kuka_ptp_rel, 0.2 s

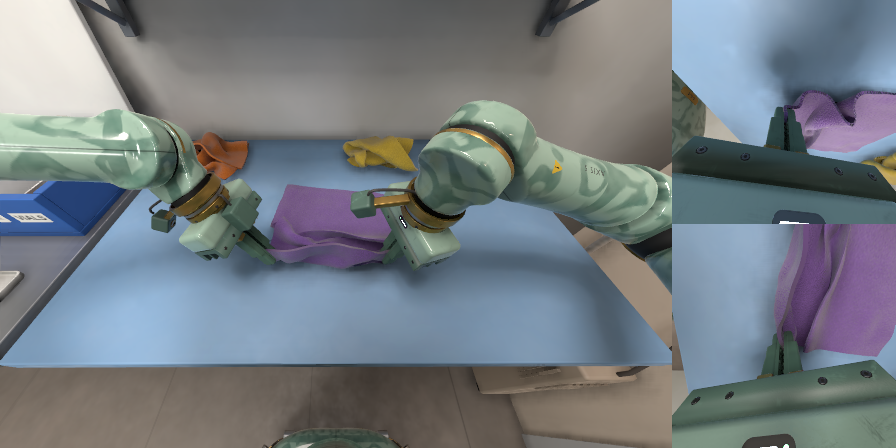R joints 96 36 -69 130 -137 119 121, 445 -89 841, 10 18 -98, 93 32 16, 3. L joints 133 50 -116 126 132 -61 157, 444 114 841, -9 -46 -88, 98 -21 1, 3. Torso joints 141. Base. Head 0 50. Camera 241 0 1165, 64 0 -77, 0 -100 0

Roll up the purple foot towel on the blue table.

R: PTP_REL {A1 -1.56, A2 -0.15, A3 0.10, A4 7.58, A5 -1.49, A6 1.68, A7 6.28}
R: GRIP(1.6)
L: PTP_REL {A1 1.20, A2 2.37, A3 -1.57, A4 8.17, A5 -5.90, A6 2.89, A7 5.86}
L: GRIP(0.0)
